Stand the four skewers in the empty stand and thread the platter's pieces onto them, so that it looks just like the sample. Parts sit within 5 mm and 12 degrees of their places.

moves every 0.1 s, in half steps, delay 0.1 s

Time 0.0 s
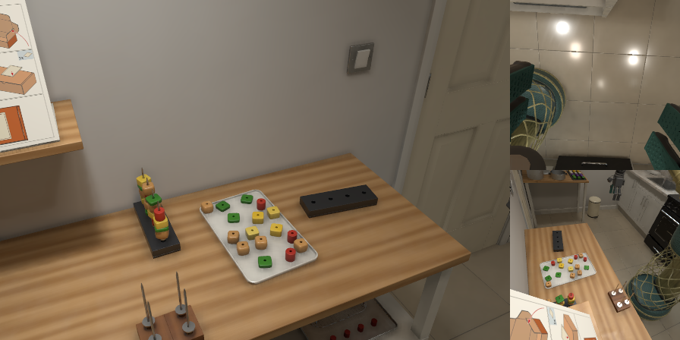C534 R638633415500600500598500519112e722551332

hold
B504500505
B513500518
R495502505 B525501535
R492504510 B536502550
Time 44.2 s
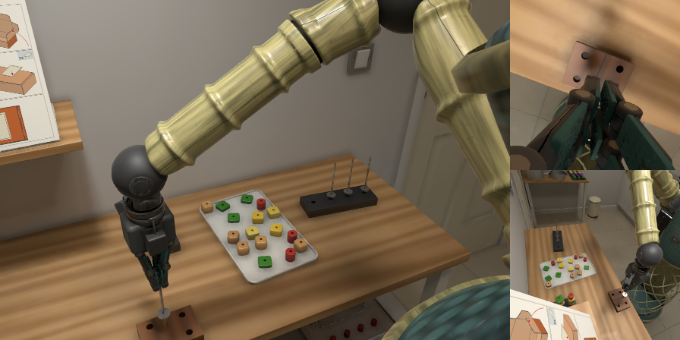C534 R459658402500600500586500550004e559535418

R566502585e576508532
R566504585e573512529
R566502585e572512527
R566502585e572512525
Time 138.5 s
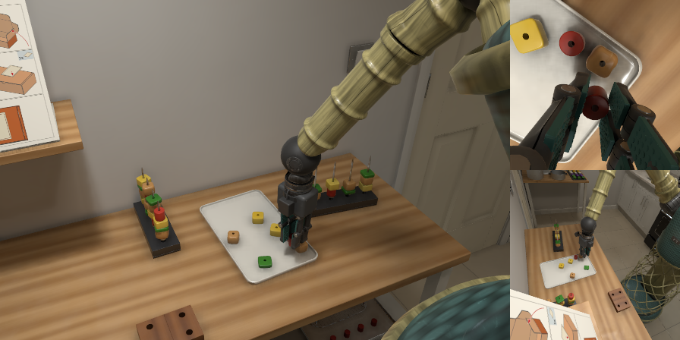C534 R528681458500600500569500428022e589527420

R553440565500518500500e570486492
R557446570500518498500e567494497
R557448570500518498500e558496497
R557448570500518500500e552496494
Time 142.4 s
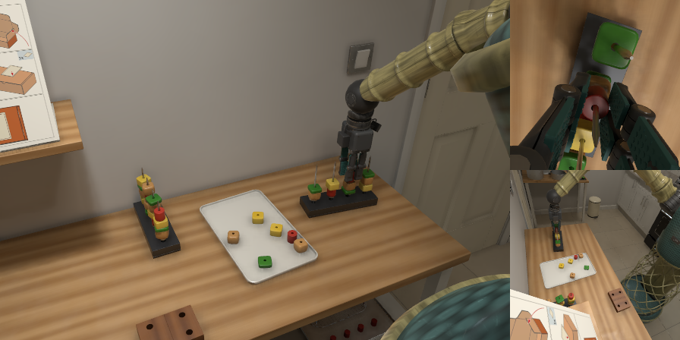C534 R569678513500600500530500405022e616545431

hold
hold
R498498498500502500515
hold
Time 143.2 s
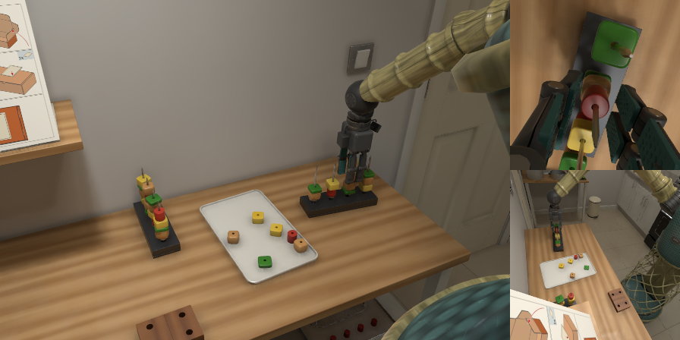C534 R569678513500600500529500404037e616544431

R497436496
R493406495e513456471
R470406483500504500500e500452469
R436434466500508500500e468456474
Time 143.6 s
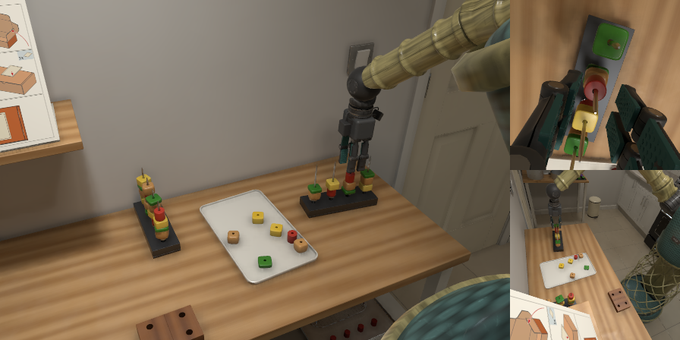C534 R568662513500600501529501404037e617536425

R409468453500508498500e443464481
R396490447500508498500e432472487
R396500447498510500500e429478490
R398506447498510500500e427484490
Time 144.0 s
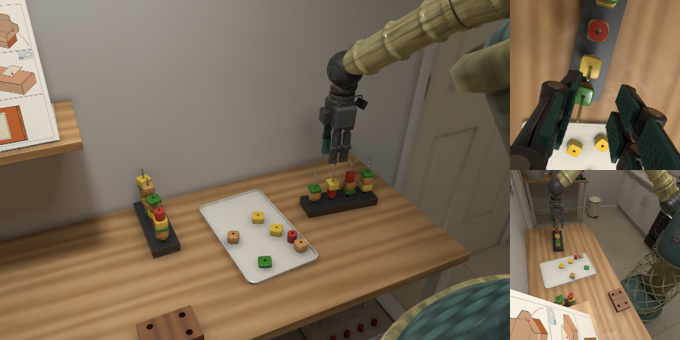C534 R549656503500600500522500403037e603529421

R400516448500510500500e427490492
R402530448500510502500
R406542449500510502500
R409552451498510500500e419514502
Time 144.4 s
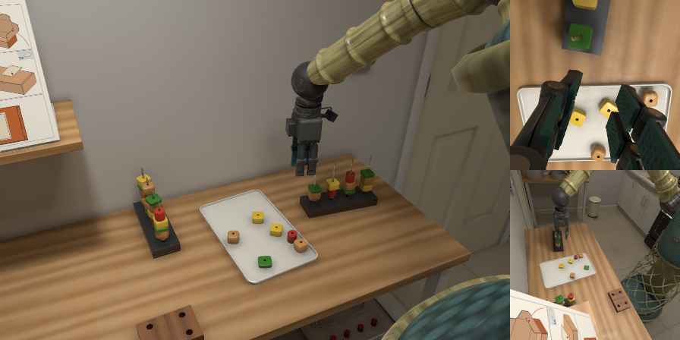C534 R528661491500600500515500401037e586528420

R410556455500508500500e422522505
R412560456500508502500
R414558454500510502500
R414556454500510500500
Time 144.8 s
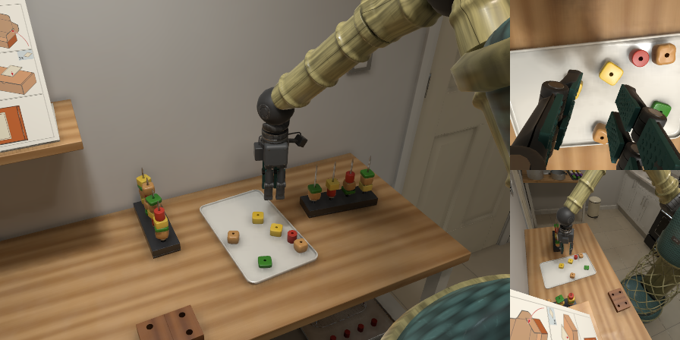C534 R509674481500600500508500400037e568533420

R416554455500508500500e424532497
R425550460500508502500
R441542469500508502500
R461526477
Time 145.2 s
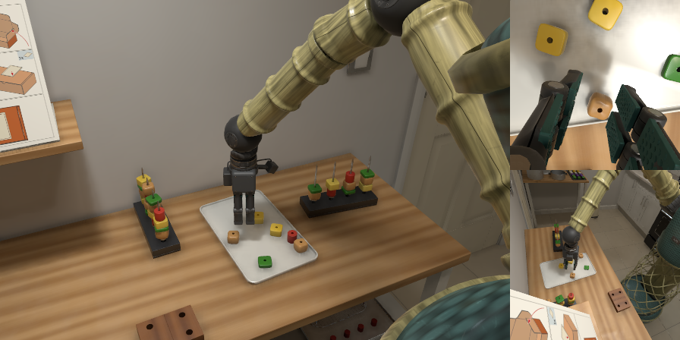C534 R492685472500600500501500400037e552539418

R477512488
R491504496
hold
hold
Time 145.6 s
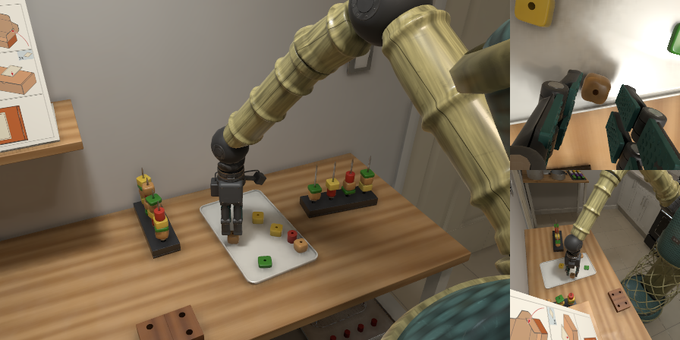C534 R487688470500600500500500400037e549541418

hold
R502512498500504500500
R504524499500506500500
R504532499
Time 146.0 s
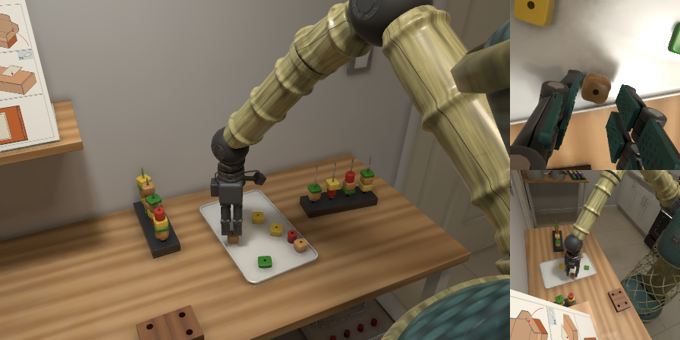C534 R488690470500600500498500400037e548542418

R502530500
R500522500
R500514500e502512510
R500508500e505508507
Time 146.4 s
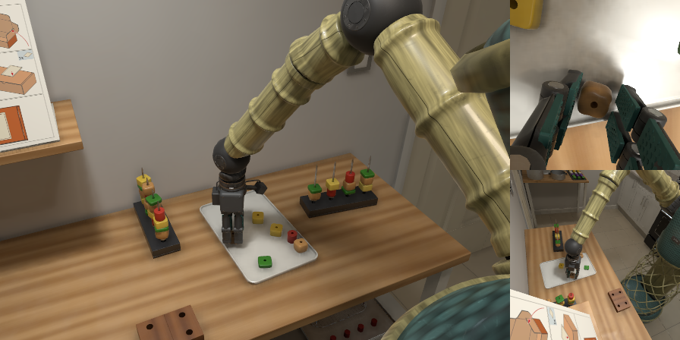C534 R488695470500600500498500400037e547545420

Re502502502
hold
R500498498
hold
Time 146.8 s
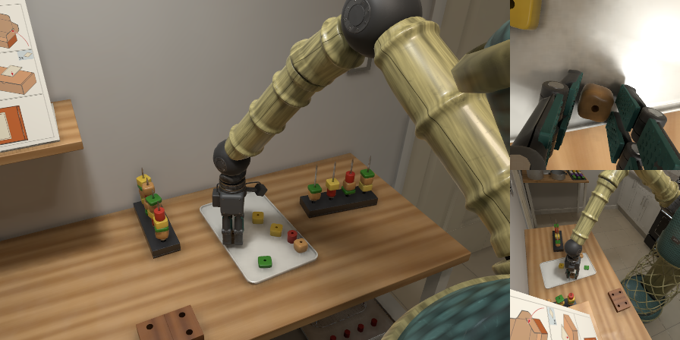C534 R488696470500600500498500400037e547546420

hold
hold
R502500500
hold
hold
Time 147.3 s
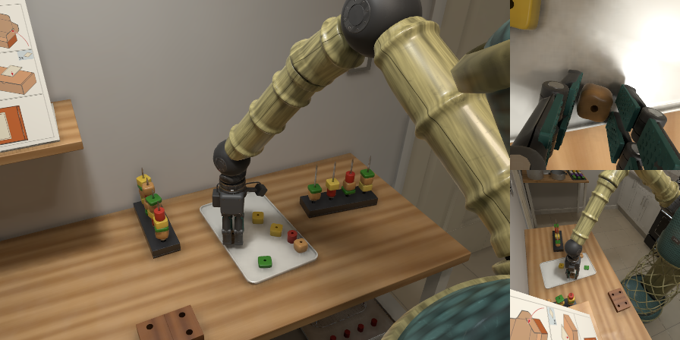C534 R488696470500600500498500400037e547546420

hold
R500498500500500500491
hold
hold
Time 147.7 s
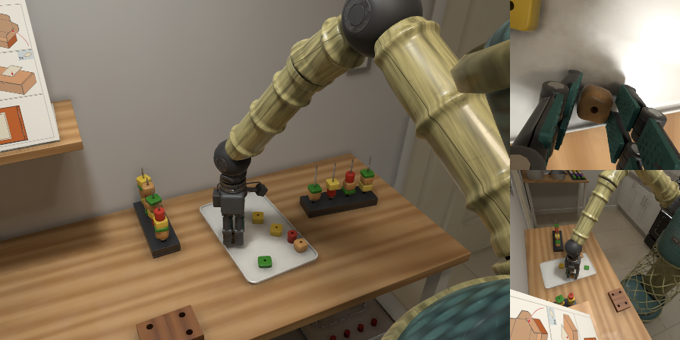C534 R488696470500600500498500400030e547546420

hold
R500490498
R500470498
R509444504500498500500
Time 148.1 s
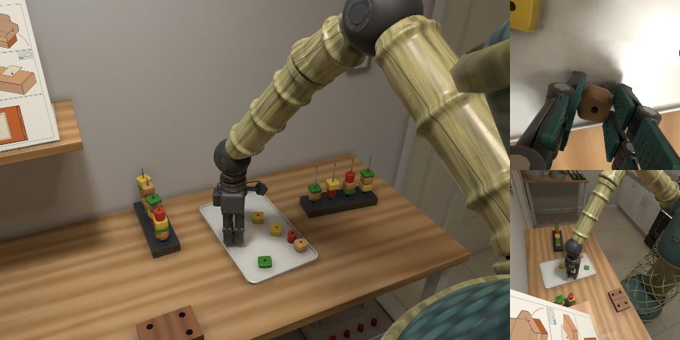C534 R488693470500600500498500400030e548544419

R525422513500494500500
R546416526500492500500e566452495
R567426538498490500500e582460504
R580438543498490500500e585470508
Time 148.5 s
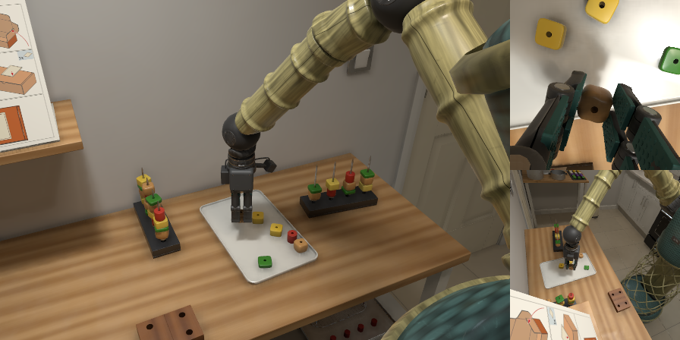C534 R497677475500600500503500400030e561534418

R583444547500490500500e585474508
R583444547500488498500e583478506
R582444545500488498500e578480503
R585446547500490500500e580482501
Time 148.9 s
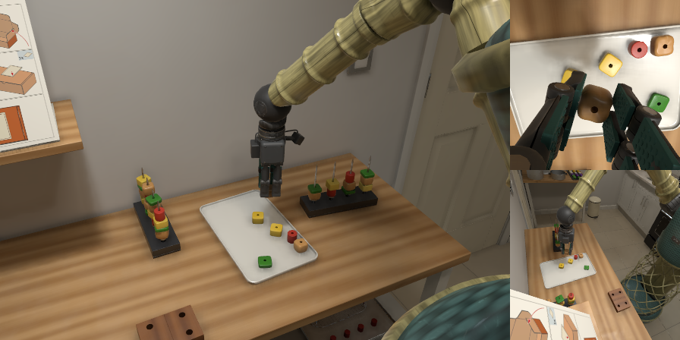C534 R515665485500600500512500401030e579529419

R585448547500490500500e580486501
R587454548500490498500e576494501
R589462550500488498500e574500504
R592476551500488500500e571508507
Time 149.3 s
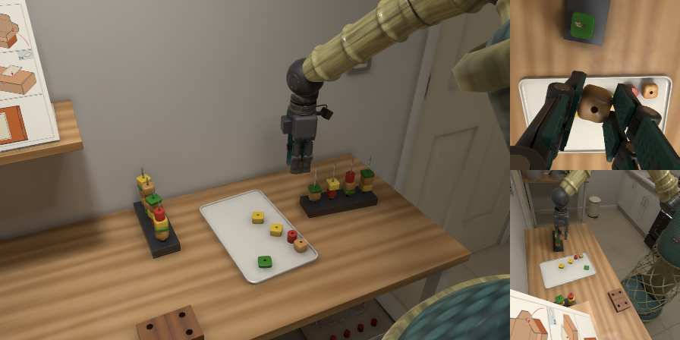C534 R534655496500600499520500402030e596527420

R594486553502490500500e567514509
R591494549502490498500e563518512
R580496545500490498500
R562498535500494500500
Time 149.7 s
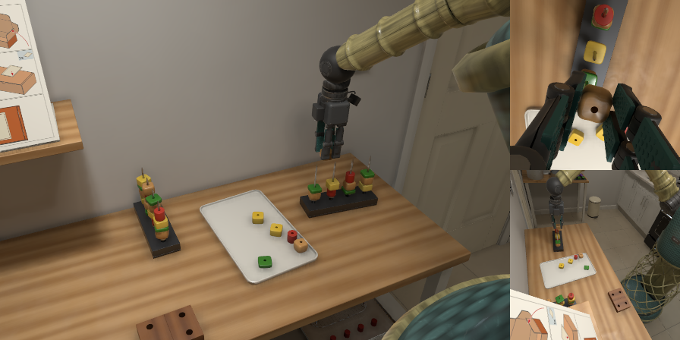C534 R554653507500600500528500404030e610531423

R541498523502496500500
R523498512
hold
hold
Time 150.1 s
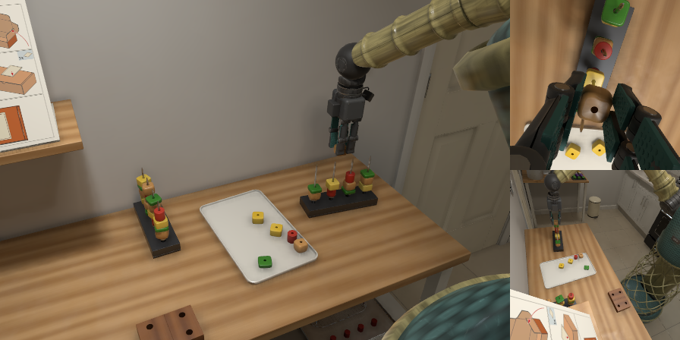C534 R560653511500600500529500404030e614532423

hold
hold
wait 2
R496496499
hold
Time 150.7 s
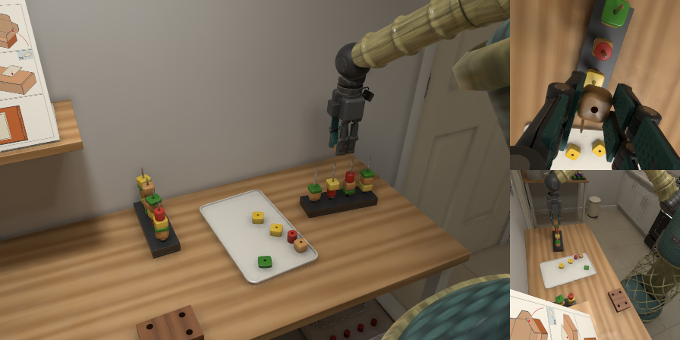C534 R560653511500600500529500404030e613532423

R498498498
hold
hold
R491516496
R484534493e490516512
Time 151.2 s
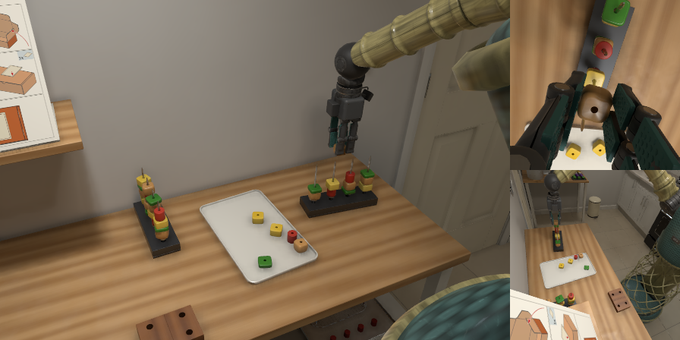C534 R559653511500600500529500404030e612532423

R487534494
R495524497
R500522498
R500526498
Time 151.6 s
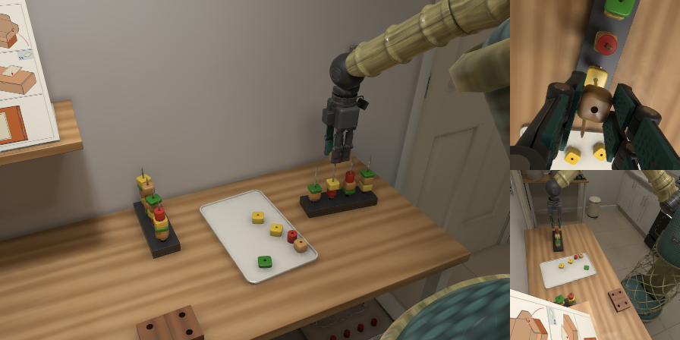C534 R557660510500600500529500404030e611535426

R498538498
R500548498
R500552500e496528519
R500546500
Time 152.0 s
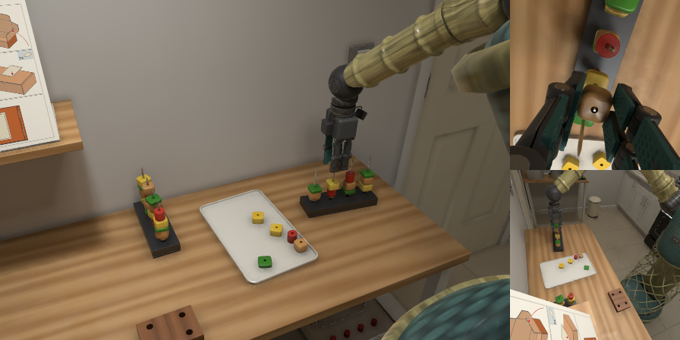C534 R557669510500600500529500404030e609540429

R500534498
R498516498
hold
hold
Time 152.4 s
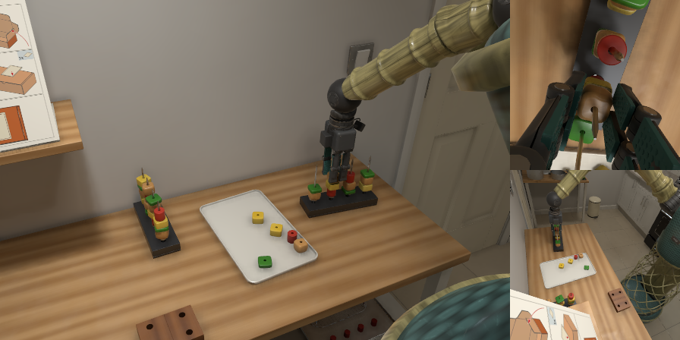C534 R557675510500600500529500404030e608542430

hold
hold
R500500498500500500508
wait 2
R500498500
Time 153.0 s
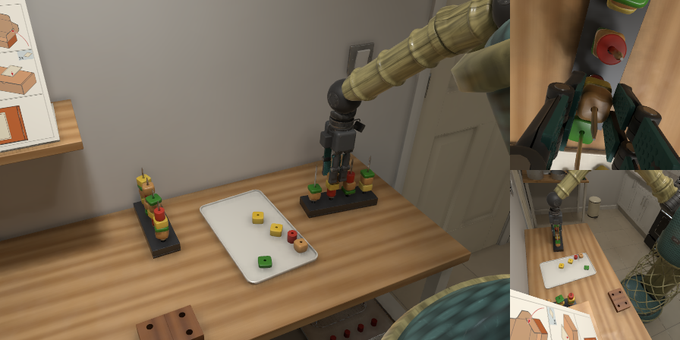C534 R557675509500600500529500404030e608542430

hold
hold
R500488498
R500466498
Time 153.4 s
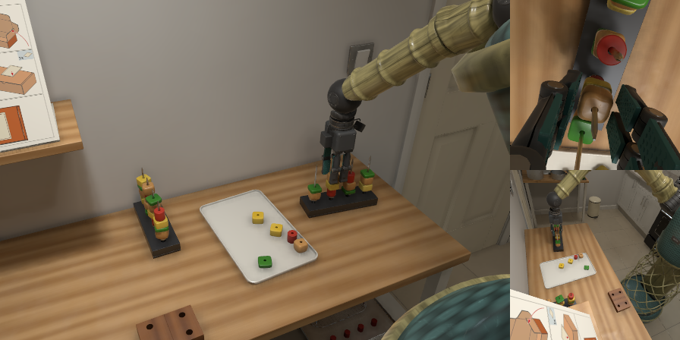C534 R557675510500600500529500404038e608542430

R493438495500502500500
R486412489500506500500e506456470
R464418472500512500500e492452467
R435446450500518500500e461452467
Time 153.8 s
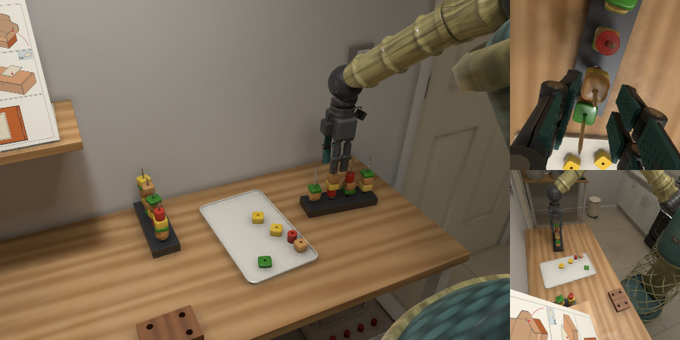C534 R555661508500600500526501403038e609533424

R414484435500522498500e436460474
R409510432498524498500
R416534437498524500500
R428558443500524500500e422504499
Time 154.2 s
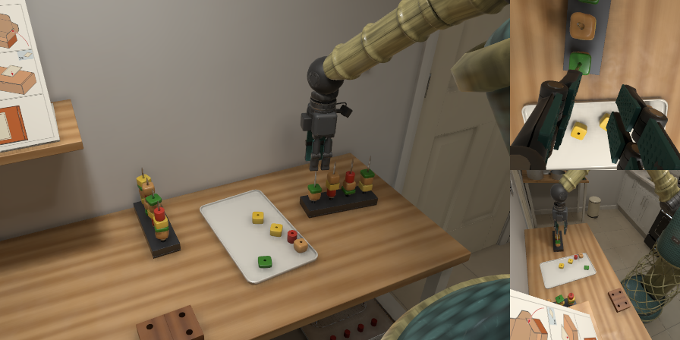C534 R537659495500600500510500400038e593526419

R435578450500524500500
R440588455498522502500
R445586460500522502500
R452578463500520500500
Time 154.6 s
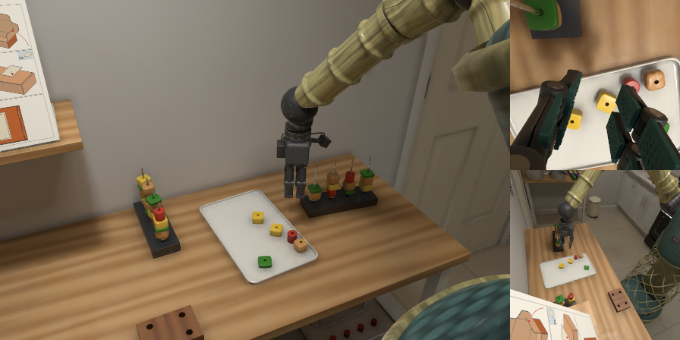C534 R524676484500600500492500400038e575531421

R462560471500516500500e449528508
R474540481500510502500
R488522490500506502500
R497508494
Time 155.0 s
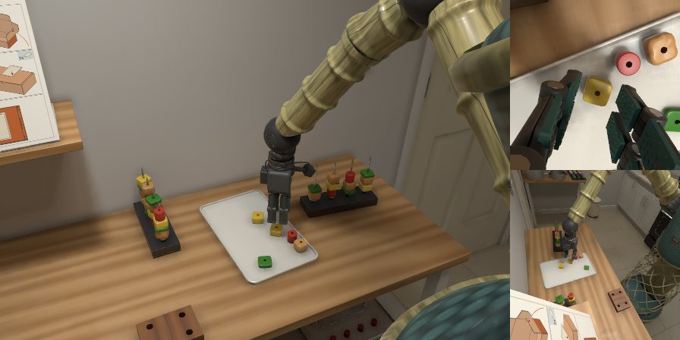C534 R517687478500600500482500402038e567536422

hold
hold
hold
hold
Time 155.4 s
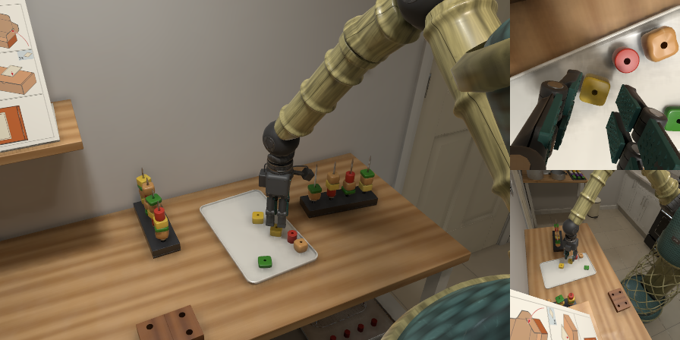C534 R516688478500600500481500402038e567536422

hold
R500500500
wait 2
R500512500
R500524498500498500500
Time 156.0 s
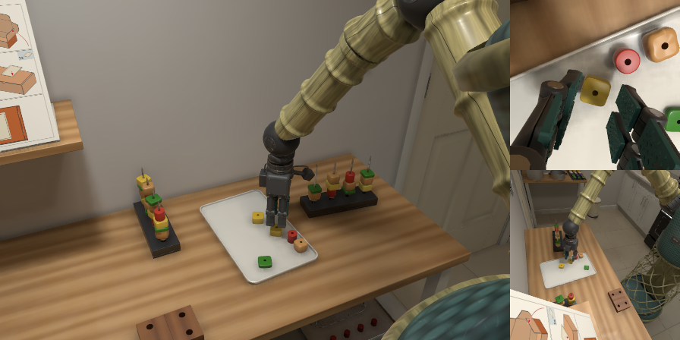C534 R517688478500600500481500402038e567537422

R498534498
R498536500
R500530500
R500516500
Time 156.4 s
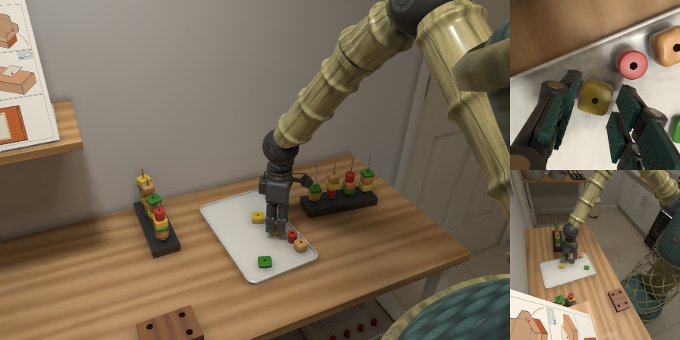C534 R516696478500600500482500402038e564541425

R502506498
hold
R500500498
hold
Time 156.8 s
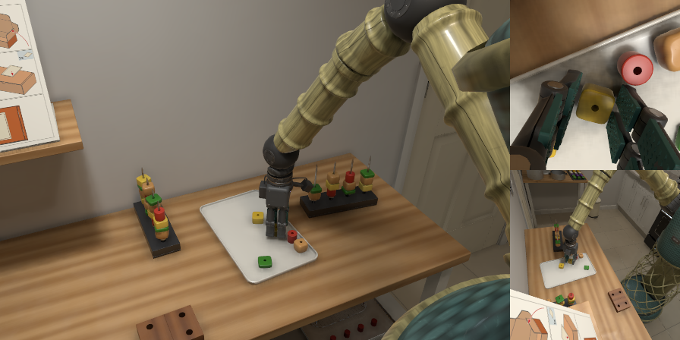C534 R517697478500600500482500402038e564542425

hold
hold
R500500500500500500491
hold
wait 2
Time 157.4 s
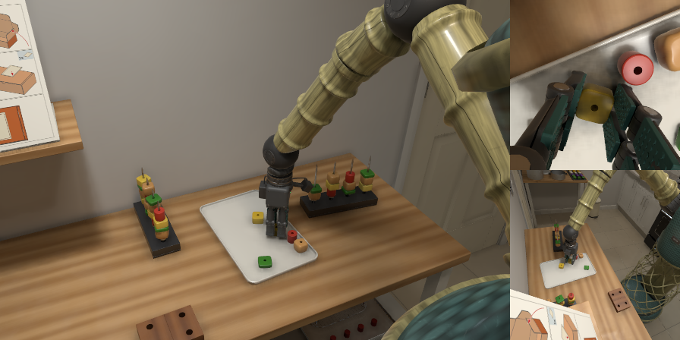C534 R517697478500600500482500402030e564542425

R500488498
R500468498
R505440505500496500500e529464484
R515412513500486500500e551454482
R527400525500478500500e568452483
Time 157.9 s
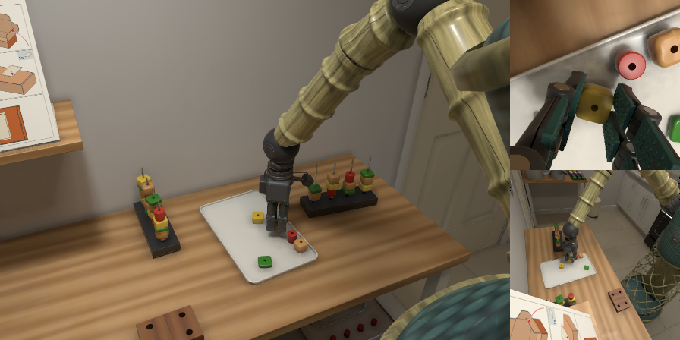C534 R517688479500600500484500401030e570535422

R540402537500476500500e577460487
R547408544500474500500e580470492
R550412547500474500500e578478495
R555420550500474498500e575486498
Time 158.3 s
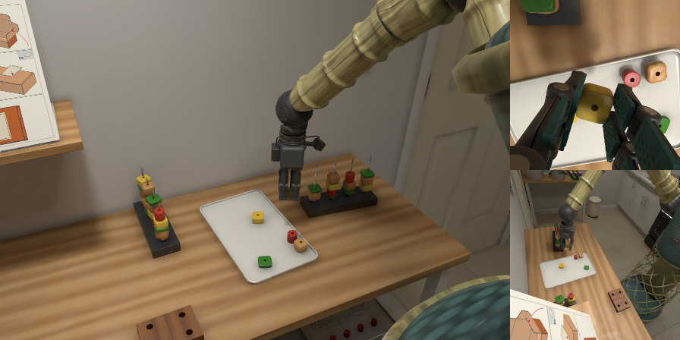C534 R526667487500600500503500400030e587527420

R562434557500474498500e574498504
R567452562500476500500e567510511
R567474562500478500500e558520515
R553490551500482500500e542522516
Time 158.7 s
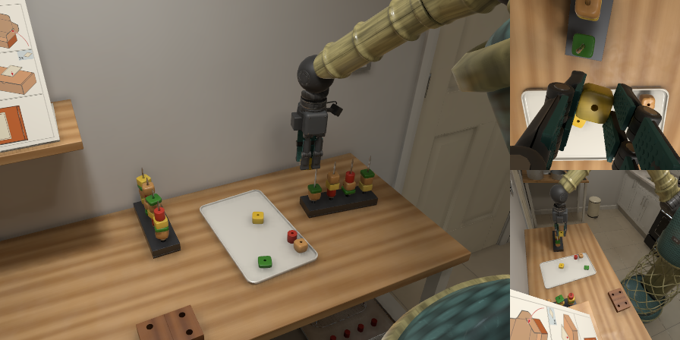C534 R540654500500600500522500402030e602529422

R535496534500488498500e527518511
R518498517502494498500
R505498505
hold
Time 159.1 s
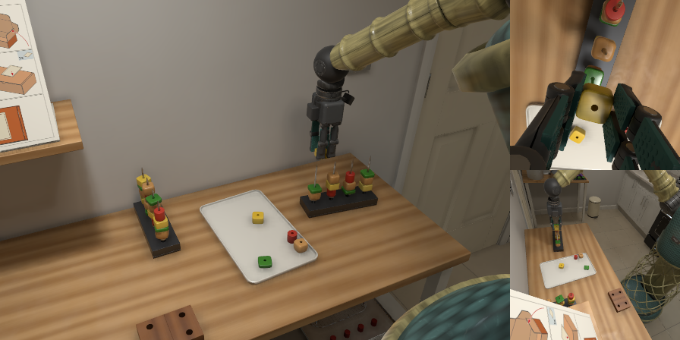C534 R547654507500600500530500404030e606532423

hold
hold
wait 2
R497500496
hold
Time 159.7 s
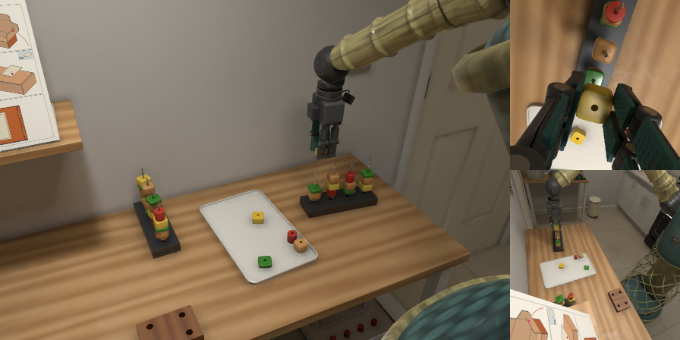C534 R547654507500600500529500404030e605531423

hold
hold
R489516496
R480532494
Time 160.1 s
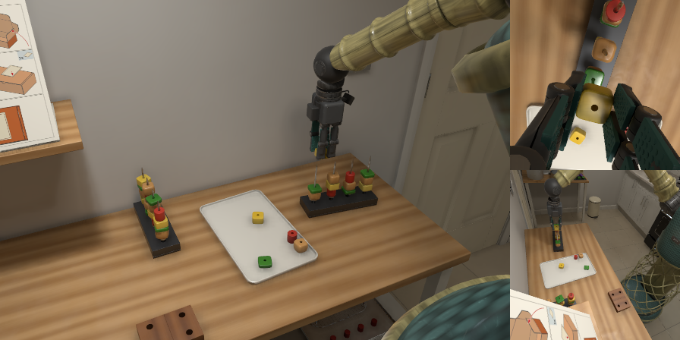C534 R546655506500600500529500404030e604532424

R485534495
R494524499
R500522500
R502528500
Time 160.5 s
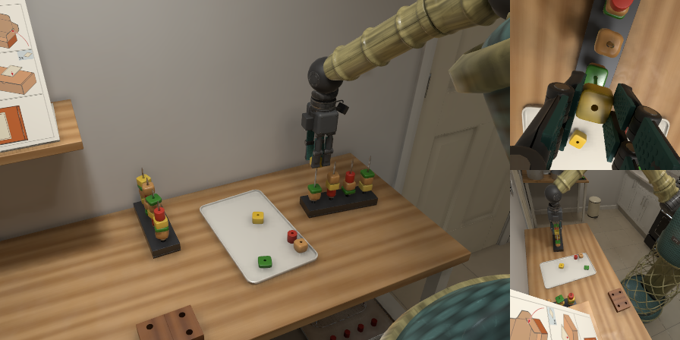C534 R544661506500600500529500404030e601534426

R500542500e501522516
R498554498
R500562498
R500558500
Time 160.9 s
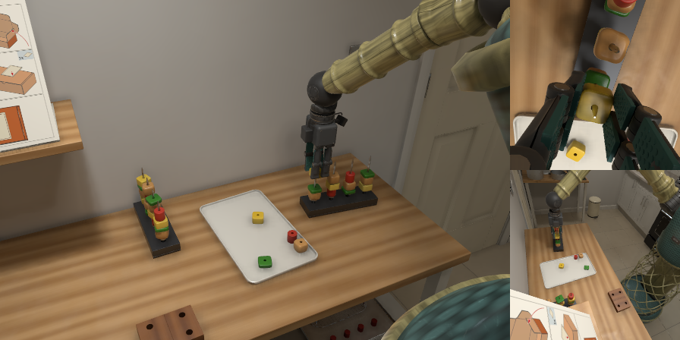C534 R544673506500600500529500404030e600540430

R500540498
R500518498
R500504498
hold
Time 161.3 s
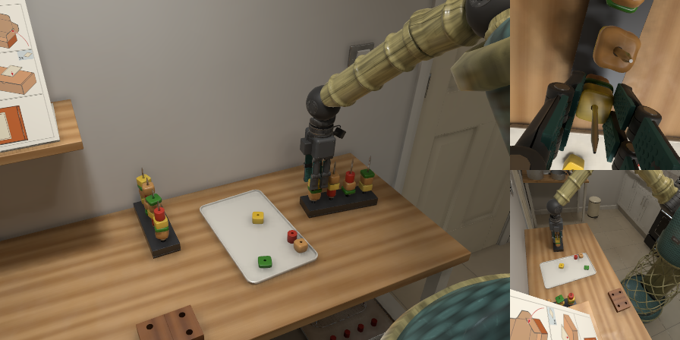C534 R544678506500600500529500404030e598543431

hold
hold
R500498500500500500507
hold
R500500498
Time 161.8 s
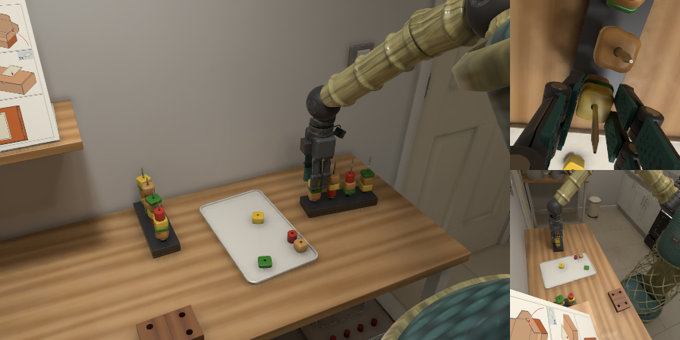C534 R544678506500600500529500404037e598543431

hold
R500488498
R500466500e513486491
R500440498e519474484
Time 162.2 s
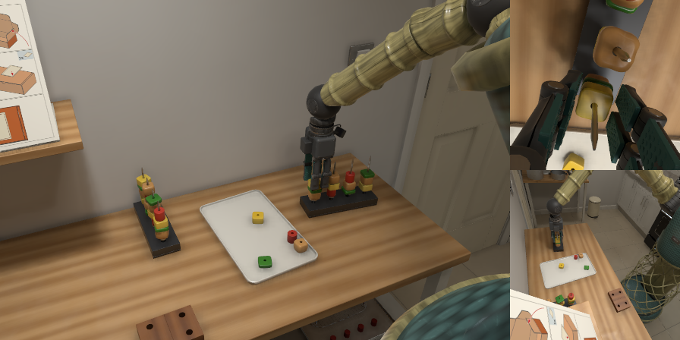C534 R544675506500600500529500404037e599541430

R500422498500498500500
R491418496500488500500
R480432492500474500500
R465454487500464500500
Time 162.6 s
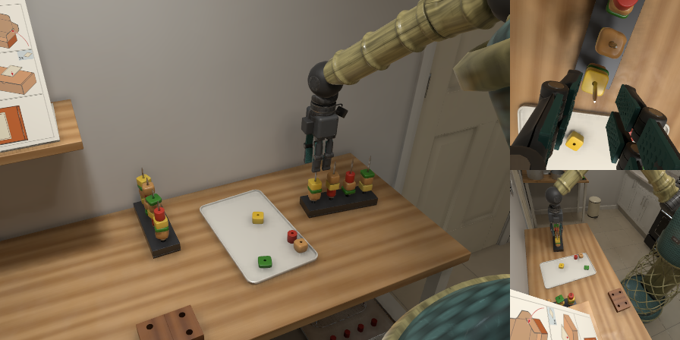C534 R542659505500600500538500408037e603534426

R452478483500460500500e496502501
R441498479500460500500e487512509
R443516479500462498500e480518512
R445528480500462500500
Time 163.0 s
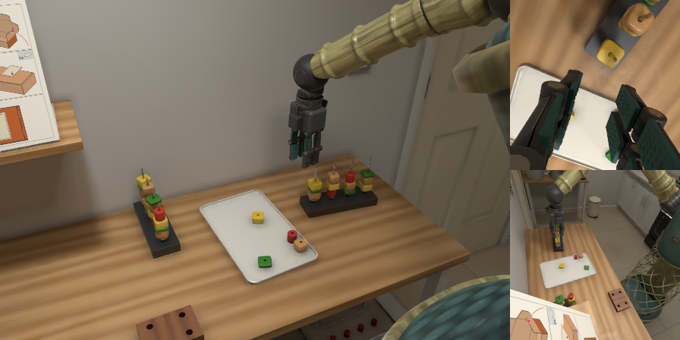C534 R531658501500600500564500423037e600535426

R449538481500460500500
R454542483500460500500
R458546484500462500500
R458548484500462502500
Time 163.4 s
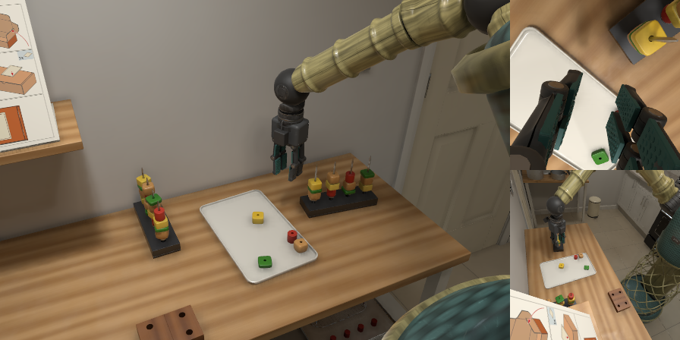C534 R521667497501600500584500445037e594541430

R460548485500462500500e484538523
R460548483500460500500
R460550485500460500500
R460548485500462500500
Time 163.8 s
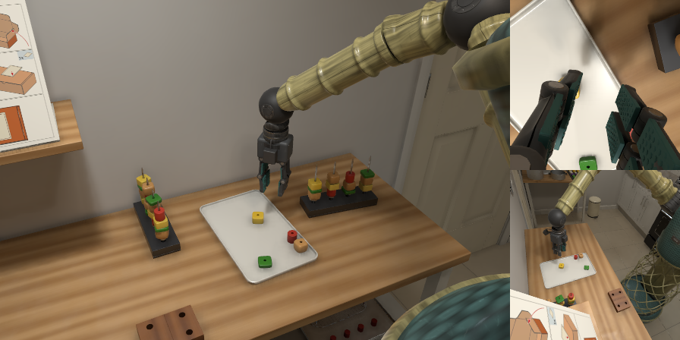C534 R512678494501600500596499472037e589550435

R460546483500462502500
R467540486500466502500
R473532489500474500500
R482520493500484500500
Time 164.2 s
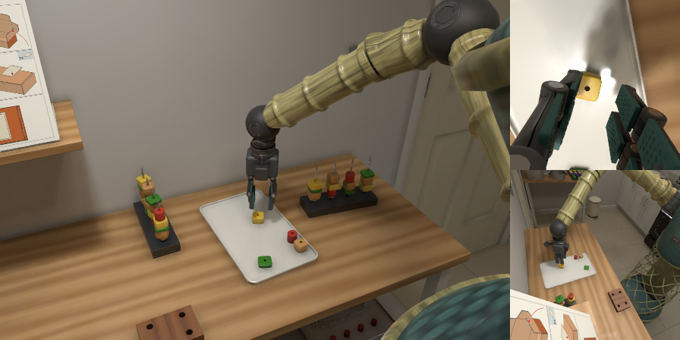C534 R505687491500600500600500497037e584556438

Re503510504
hold
hold
hold
